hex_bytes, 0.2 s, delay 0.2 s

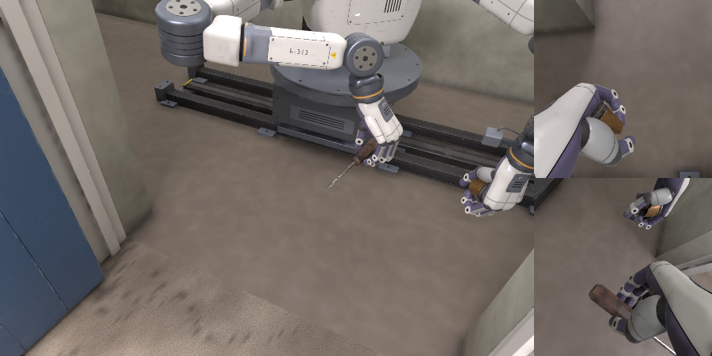R 225 504 649, -20 96 17, 79 26 -55, 20, tips 15 27 125, 20 62 125, 4 61 125, -13 59 122, -28 59 109. L 426 553 576, -20 69 70, 2 -71 71, 9, tips 15 -30 123, 22 -52 99, 3 -58 116, -12 -51 94, -20 -31 78. Base. Camera 746, 0 67 74, 100 -1 0

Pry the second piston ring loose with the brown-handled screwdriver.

80F80C88082D765659F2E8008008008008008008008008008008008008008008008427958858067D9819FFF800800800800800800800800800800800800800800800800800800
